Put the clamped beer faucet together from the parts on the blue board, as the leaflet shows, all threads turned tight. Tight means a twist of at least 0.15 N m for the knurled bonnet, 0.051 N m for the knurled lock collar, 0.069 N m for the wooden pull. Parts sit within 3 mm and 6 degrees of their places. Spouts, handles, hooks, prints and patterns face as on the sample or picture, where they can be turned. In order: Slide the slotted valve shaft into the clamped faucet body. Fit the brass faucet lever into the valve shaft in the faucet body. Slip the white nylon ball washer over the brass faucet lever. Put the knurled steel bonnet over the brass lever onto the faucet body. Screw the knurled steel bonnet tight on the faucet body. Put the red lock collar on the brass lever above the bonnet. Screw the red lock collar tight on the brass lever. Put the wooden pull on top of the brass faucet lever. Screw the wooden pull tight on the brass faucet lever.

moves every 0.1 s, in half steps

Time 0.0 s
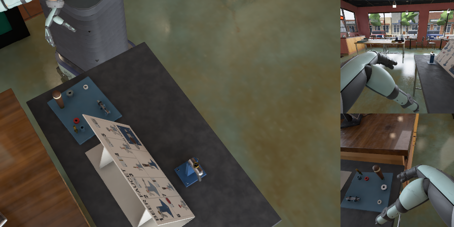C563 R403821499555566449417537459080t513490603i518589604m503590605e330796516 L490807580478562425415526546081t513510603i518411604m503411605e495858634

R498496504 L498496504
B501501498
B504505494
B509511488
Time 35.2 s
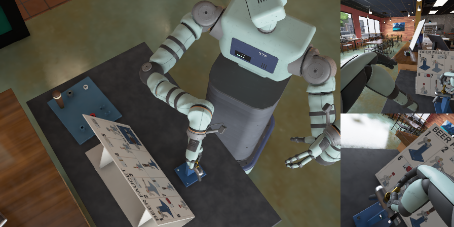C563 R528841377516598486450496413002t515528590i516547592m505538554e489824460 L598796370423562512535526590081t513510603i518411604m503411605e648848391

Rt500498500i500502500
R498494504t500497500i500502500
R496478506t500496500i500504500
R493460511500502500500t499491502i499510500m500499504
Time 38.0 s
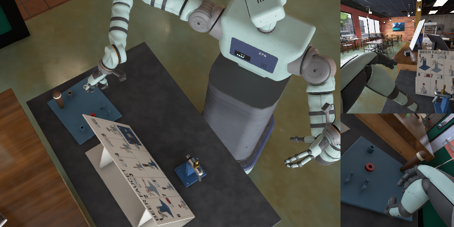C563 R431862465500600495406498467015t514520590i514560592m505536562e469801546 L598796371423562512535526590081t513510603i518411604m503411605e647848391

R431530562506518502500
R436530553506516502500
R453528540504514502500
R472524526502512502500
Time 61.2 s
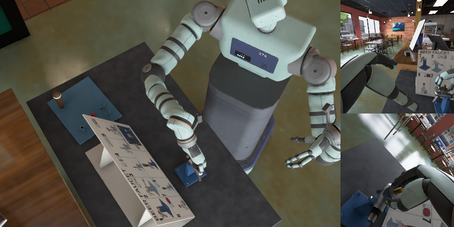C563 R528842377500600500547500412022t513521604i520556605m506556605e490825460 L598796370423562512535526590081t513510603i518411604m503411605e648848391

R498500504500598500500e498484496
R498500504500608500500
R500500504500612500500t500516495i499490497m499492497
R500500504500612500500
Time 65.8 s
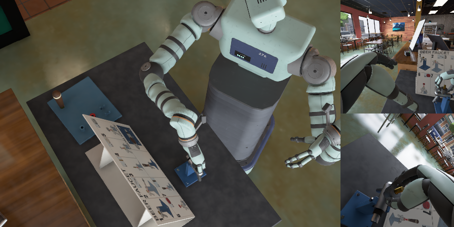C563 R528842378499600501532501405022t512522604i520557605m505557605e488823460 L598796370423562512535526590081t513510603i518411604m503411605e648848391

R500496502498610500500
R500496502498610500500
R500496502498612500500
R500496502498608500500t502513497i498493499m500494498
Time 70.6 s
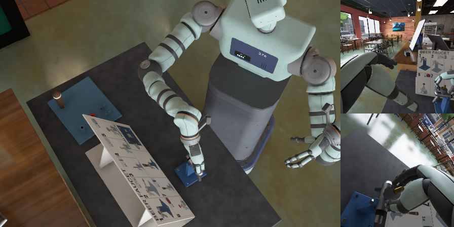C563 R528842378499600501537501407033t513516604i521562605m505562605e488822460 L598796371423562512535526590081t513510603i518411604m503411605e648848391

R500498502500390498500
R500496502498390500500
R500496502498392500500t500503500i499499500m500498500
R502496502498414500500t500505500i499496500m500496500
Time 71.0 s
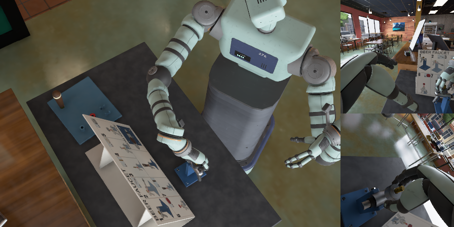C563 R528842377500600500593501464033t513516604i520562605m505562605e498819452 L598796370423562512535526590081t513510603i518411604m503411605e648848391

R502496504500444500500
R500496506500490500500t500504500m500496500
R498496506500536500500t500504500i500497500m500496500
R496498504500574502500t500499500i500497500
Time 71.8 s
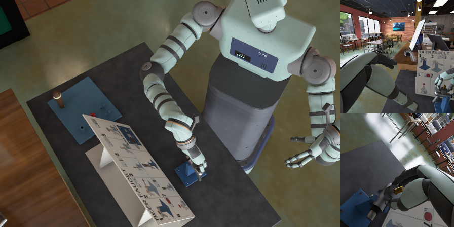C563 R528842378499600501551501414024t513522604i520559605m506558605e489822460 L598796371423562512535526590081t513510603i518411604m503411605e648848391

R500498504498610500500
R502498502498610500500t501516495i499491498m499491497
R502496502498610500500e531464467
R500496502498612500500
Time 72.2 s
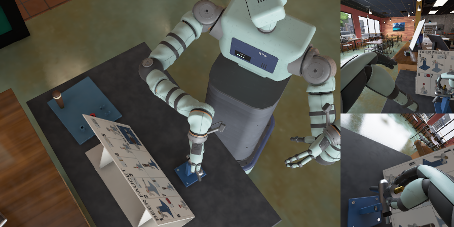C563 R528842378500600500470500405022t512523604i520558605m505557604e490815457 L598796371423562512535526590081t513510603i518411604m503411605e648848391

R500498500500608500500t501512497i499494499m500494499
R500496500500586500500t501504499i500498499m500498499
R498496502500560500500t501500500i500501500m500501500
R498496502500534500500t501500500i500502500m500502500
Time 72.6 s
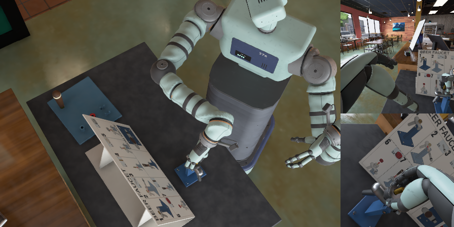C563 R528842377500600500419500442024t512520604i520558605m505557605e500806450 L599796370423562512535526590081t513510603i518411604m503411605e647848391

Rt501500500i500503500m500503500
R498496504t501499500i500504500m500503500
Rt501499500m500503500
Ri500501500
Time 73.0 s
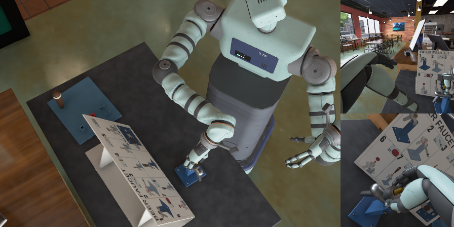C563 R528842377500600500416500446030t512518605i520561605m505560605e502804449 L598796370423562512535526590081t513510603i518411604m503411605e648848391

R500498504500486500500t501499499
R500498504500464500500
R500498504500436500500t500499500m500501500
R500498504500410500500i500501500
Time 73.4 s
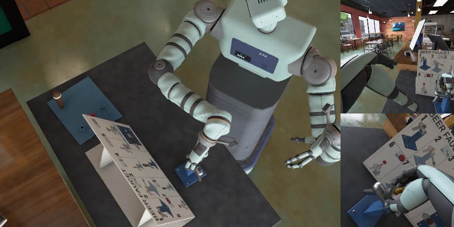C563 R529842377500600500433500426031t513517604i520561605m505561605e496809452 L599796370423562512535526590081t513510603i518411604m503411605e648848391

R498498504500394500500t500499500m500502500
R498496504500390498500t500499500
R498496502500390498500
R500498502500390500500
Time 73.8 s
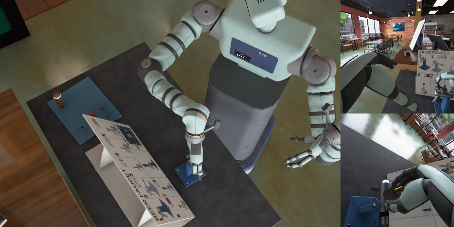C563 R528842378499600500508500400034t512516604i520562605m505563605e487819460 L598796371423562512535526590081t513510603i518411604m503411605e648848391

R500498502500390500500
R500496502500390498500
R500496502500388498500
R500498502500388500500i500501500
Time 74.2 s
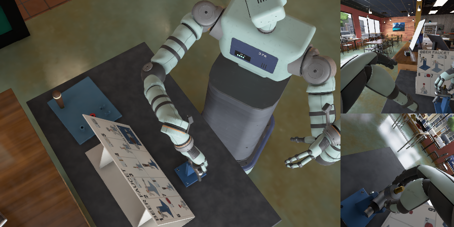C563 R528842377500600500580500440034t512516604i520562605m505563605e492821457 L598796370423562512535526590081t513510603i518411604m503411605e648848391

R502498502500404500500t500504500i500496500m500496500
R502496504500428500500
R500496506498472500500t500504500m501496500
R500496506498520502500t500504500i500496500m501496500
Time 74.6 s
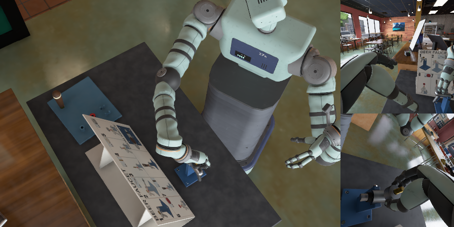C563 R529842377500600500599500487027t513519604i520559605m505559605e503815449 L599796370423562512535526590081t513510603i518411604m503411605e648848391

R496496504500560502500t500498500i500496500m500496500
R496498504500590500500m500496500e439540545
R498498504500608500500t501506499i500498499m500498499
R498498504498612500500t501513498i499495499m500495498
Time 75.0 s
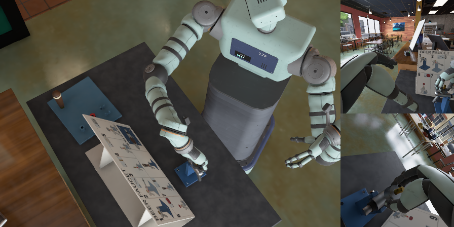C563 R528842377499600501574501432026t512519604i520557605m506557605e491821457 L598796371423562512535526590081t513510603i518411604m503411605e648848391

R498498504498610500500t502518496i499493498m499493497
R498498504498610498500e489482507
R500498502498610498500t501516496i499490498m499491497
R500498502498610498500m500491497
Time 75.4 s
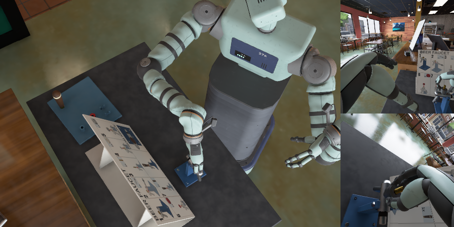C563 R528842378499600501499501400022t513522604i520557605m505557605e487817460 L598796371423562512535526590081t513510603i518411604m503411605e648848391

R500498502498612500500
R498498502500612500500t501515496i498491498m500492498
R498496502498596500500t500508498i499496499m500496499
R498496502498572500500t500501500i500501500m499500500
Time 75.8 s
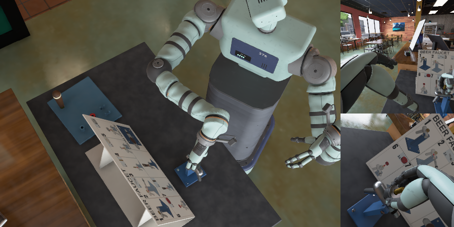C563 R529842377500600500428500431022t513521604i520556605m505556605e497806452 L599796370423562512535526590081t513510603i518411604m503411605e647848391

R498496504498530500500t501500500i500502500m500501500
R498496504500482500500t501499500i500503500m500502500
R498498504500440500500t501499500i500503500m500503500
R498498504500410498500t500497500i500504500m500504500
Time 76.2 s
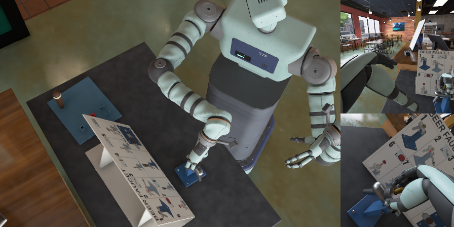C563 R528842378499600500433500426027t513519605i520559605m505558605e496807452 L598796370423562512535526590081t513510603i518411604m503411605e647848391

R498498504500394498500t499497500
R498496502500388500500
R500496502500388500500i500501500m500501500
R500496502500388498500m500501500
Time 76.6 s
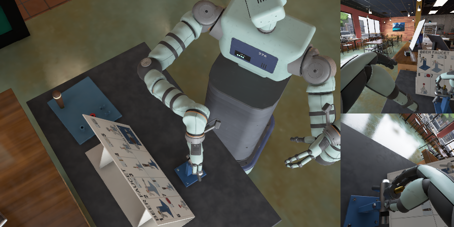C563 R528843378499600501508501400033t513516605i520562605m505562605e487818460 L598796371423562512535526590081t513510603i518411604m503411605e648848391

R498496502498388498500
R500496500498390498500
R500496502500390498500
R500496502500390500500t500501500i500499500m500499500
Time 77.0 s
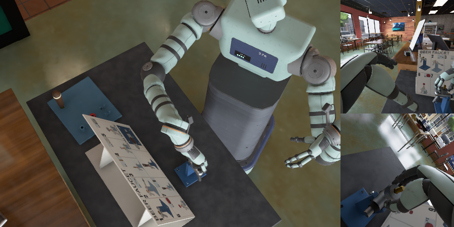C563 R528843378499600501580501439034t513516605i520563605m505562605e492820457 L598796371423562512535526590081t513510603i518411604m503411605e648848391

R502496502498404500500t500506500i500495500m500495500
R502496504500428500500
R500496506500458500500t500505500i500495500m500495500
R500496506500484500500t500501500i500499500m501500500
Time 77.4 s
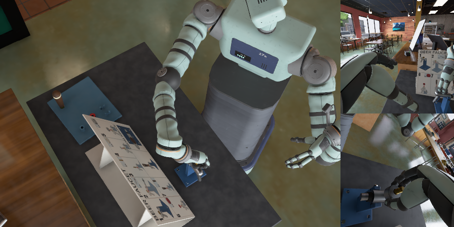C563 R528842377500600500600500491025t513520605i520558606m505558605e505814448 L599796370423562512535526590081t513510603i518411604m503411605e648848391

Rt500508498i499497499m500498499
Rt501515496i499494498m500495498
Rt502518495i499492498m500492497
R500498504500514502500t502516495
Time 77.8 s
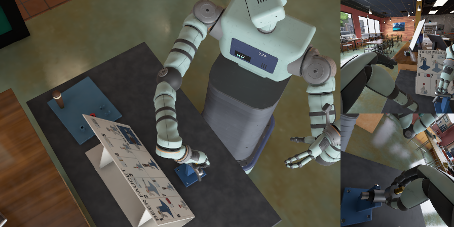C563 R528842377500600500600500492022t513522604i520558605m505557605e505813447 L598796370423562512535526590081t513510603i518411604m503411605e648848391

R500496504500536500500t502517495i499491498m500491497
R498496504498564500500
R498498504498590500500
R498498504498606500500m499493498e440528549
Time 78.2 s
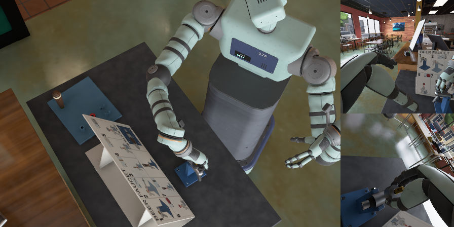C563 R528843377499600500586501449022t513522604i520557605m506557605e493819455 L598796370423562512535526590081t513510603i518411604m503411605e648848391

R498496504500610498500
R500498504498610498500
R500498502498610500500
R500496502500610498500e507470489
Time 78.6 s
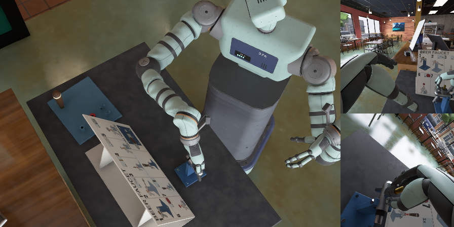C563 R528843378499600500520500402022t513523604i520557605m505557605e486817461 L598796371423562512535526590081t513510603i518411604m503411605e648848391

R500498502500610498500
R500498502500610500500
R498496502498612500500t501516495
R498496502498596500500t500508498i499496499m500497499
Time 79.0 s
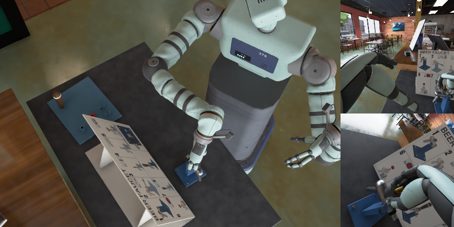C563 R528843378500600500440500420022t513522604i520557605m505556605e494808454 L598796370423562512535526590081t513510603i518411604m503411605e648848391

R498496502498572500500t500501500i500501500m500501500
R498496502500530500500t500499500
R498496502500482500500t500499500i500502500m500502500
R498498504500440500500t501499500i500503500m500502500
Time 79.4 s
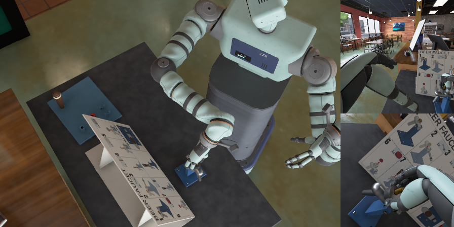C563 R528843377499600500423500436026t513519605i520558605m505558605e499804451 L598796370423562512535526590081t513510603i518411604m503411605e647848391

R498498504500410500500t500498500i500504500m500504500
R498498504500394498500t500496500i500504500m500504500
R500496504500388498500t499496500
R500496502500388500500t499498500m501502500
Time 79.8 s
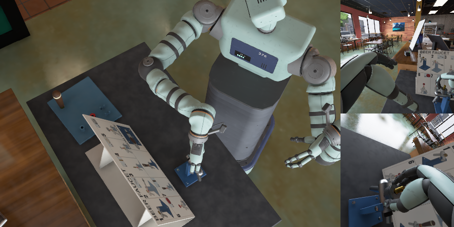C563 R528843378499600501487501401033t513516605i520562605m505562605e488814459 L598796371423562512535526590081t513510603i518411604m503411605e648848391

R500496502500388500500
R500496502500388498500
R498496500500390496500
R498496500498390498500
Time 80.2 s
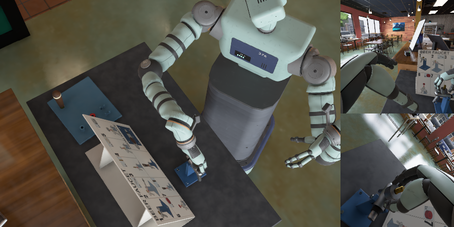C563 R528843378499600501565501424034t513516605i520563605m506563605e489820459 L598796371423562512535526590081t513510603i518411604m503411605e648848391

R500496502498390500500t500502500
R502496504500404500500t500506500i500495500m500495500
R502496504500428500500t500506500
R502498504498470500500t500506500i500495500m500495500
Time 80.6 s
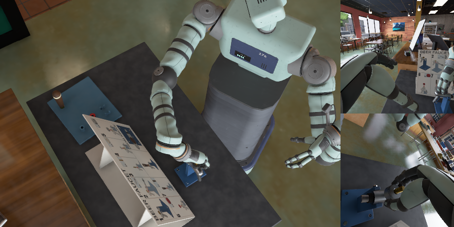C563 R528843377500600500599500485027t513520605i520560605m506560605e503814449 L598796370423562512535526590081t513510603i518411604m503411605e648848391

R500496506500520500500t500504500i500495500m500495500
R496496506500562502500t500505499i499498500m500499500
R496498504500592502500t502512497i499496499m500496499
R498498504498606500500t503518495i498492498m499493497e440526549
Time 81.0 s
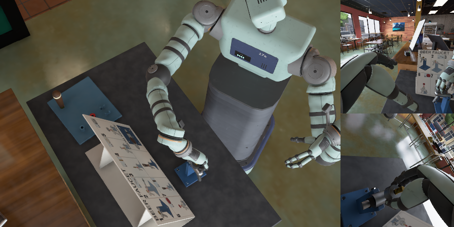C563 R528842377499600501586501449024t512522605i520558606m506558606e493819455 L598796370423562512535526590081t513510603i518411604m503411605e648848391

R500498504498610498500
R500498504498612498500t502517495i499489497m499490497
R500498502498610500500m500491497
R502498502498610498500t501517495
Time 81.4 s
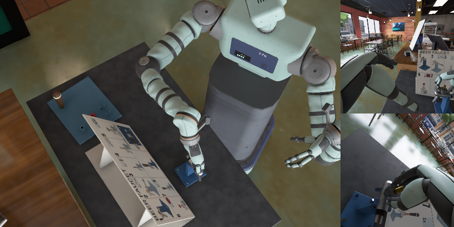C563 R528843378499600500519501402022t513523605i520557605m505556605e486816461 L598796371423562512535526590081t513510603i518411604m503411605e648848391

R500496502498610498500
R500496502500610498500
R500498502500610500500i498491498
R500496502500596502500t501508498i499496499m500496499
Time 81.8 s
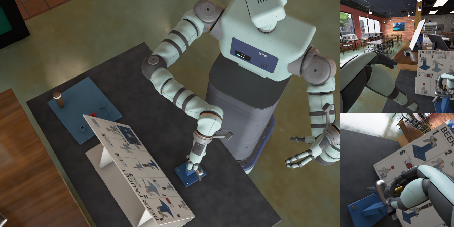C563 R528843378500600500441500419022t512522605i521557605m505556605e494806454 L598796371423562512535526590081t513510603i518411604m503411605e648848391

R498496502500574502500t501500500i500501500m500501500
R498496502500544500500t500499500
R498496502500518500500t500499500i500502500m500502500
Rt501499500i500503500m500503500
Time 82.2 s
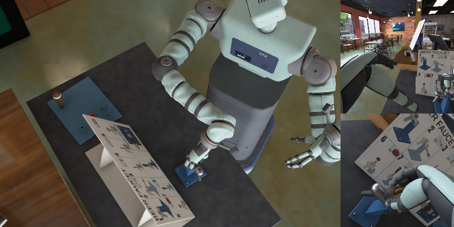C563 R528843377499600500416499446026t512519605i521558605m505557605e501800450 L598796370423562512535526590081t513510603i518411604m503411605e647848391

Rt501498500i500504500m500504500
Rt501496499i500504500m500504500
Rm500503500
R502498504t501498499
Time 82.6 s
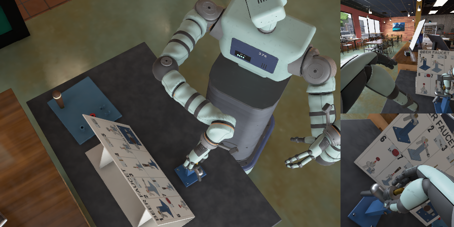C563 R528843377499600500416499446034t512515604i521562605m505562605e502800449 L598796370423562512535526590081t513510603i518411604m503411605e648848391

Rm500501500
Rt500501500
hold
hold
R500498504500484500500
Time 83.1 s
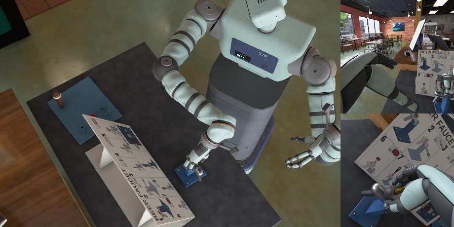C563 R529843377499600500417499445034t513516604i521563605m505563605e502800449 L598796370423562512535526590081t513510603i518411604m503411605e648848391

R500498504500462500500
R500498504500432498500i499500500
R500498504500408498500
R498496504500398500500
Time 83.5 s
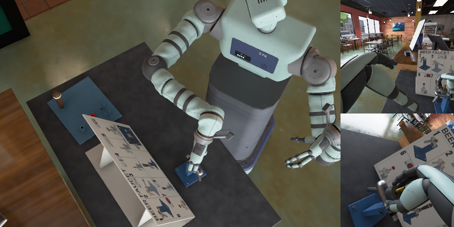C563 R529843378500600501459500409034t513516604i520563605m505563605e492807455 L598796370423562512535526590081t513510603i518411604m503411605e648848391

R498496502500394500500
R498496502500394498500
R498498502500394498500e491546515
R498498502500394498500
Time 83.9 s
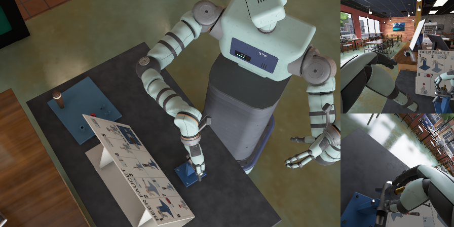C563 R528843378499600501537501407034t513516604i520563605m505563605e486817461 L598796370423562512535526590081t513510603i518411604m503411605e648848391

R500498502500394498500
R500496502500394500500
R500496502498396500500
R502496502498400500500
